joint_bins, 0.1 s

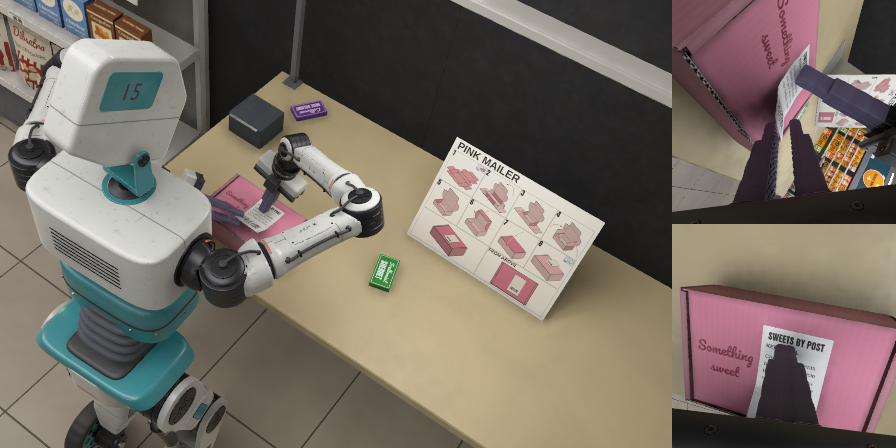R joints 98 30 -110 96 -75 61 -115, 457 -67 89, -5 25 -97, -10 -96 -25, 0. L joints 90 35 -132 135 -23 -44 -134, 370 -40 113, 47 -76 -45, 64 -6 77, 14. Torso joints 370. Base. Camera -643 -747 1635, 58 25 -77, 52 -85 11

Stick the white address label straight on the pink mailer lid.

131 129 129 130 130 131 129 0 132 141 126 135 127 134 123 100 127 128 128 128
